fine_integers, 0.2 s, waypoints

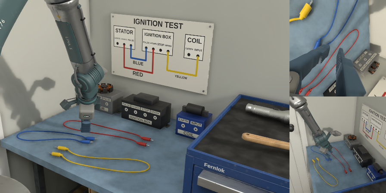R 564 217 864, 31 42 -85, 61 59 52, 24. Base. Camera -113 -529 1351, 76 54 -36, 59 -81 3
56423,21738,86366,11015,26825,7975,2416,0,0,0

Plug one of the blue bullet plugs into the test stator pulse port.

55936,21359,86252,11507,26709,7517,2416,22,21,1
